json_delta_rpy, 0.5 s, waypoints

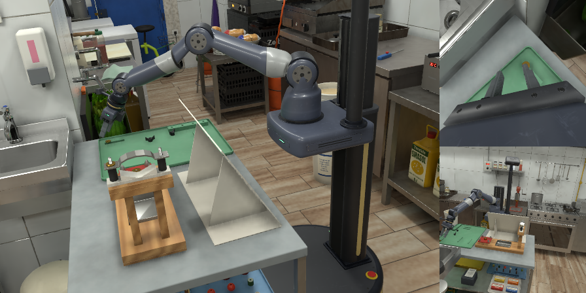R 758 -302 934, 45 -24 -86, -45 -89 1, 43. Base. Camera 716 1287 1556, -23 -87 -43, -95 29 -8

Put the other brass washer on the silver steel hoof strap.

{"arm": {"position": {"x": 0.4, "y": -33.3, "z": -22.1}, "rotation": {"roll": -0.2, "pitch": -1.7, "yaw": -3.2}}, "base": {"forward": 0.0, "left": 0.1, "turn_left": 0.0}}
